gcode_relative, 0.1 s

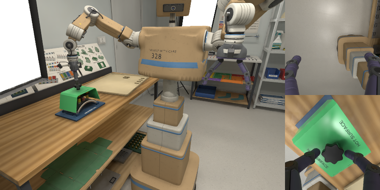R 383 -467 171, -1 -1 -100, -66 -75 1, 49, tips 0 -33 146, 0 32 146. L 389 333 285, 0 0 -100, 0 -100 0, 126, tips 0 75 146, 0 -74 147. Base. Camera 1048 320 485, -82 -42 -38, -45 89 -2

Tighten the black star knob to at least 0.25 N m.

T1 G91 G1 X-0.3 Y0.4 Z0.3 A0.0 B0.0 C12.0 S49.7
T2 G91 G1 X0.1 Y0.3 Z-0.1
